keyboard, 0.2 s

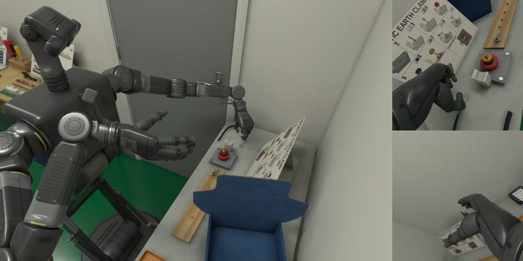R -48 397 468, 77 13 63, 61 14 -78, 96, tips 15 -12 123, 21 106 124, 4 106 125, -13 107 122, -28 104 102. L 225 874 963, -2 100 0, -38 -1 92, 18, tips 17 -23 107, 17 -69 108, 6 -43 75, -10 -41 66, -21 -39 59. Base. Camera 962, 0 66 75, 100 0 0

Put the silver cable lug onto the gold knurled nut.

L> d15 f3 w14 q12 x3 thumb 0 -2 -1 index 0 3 -1 middle 0 0 -1
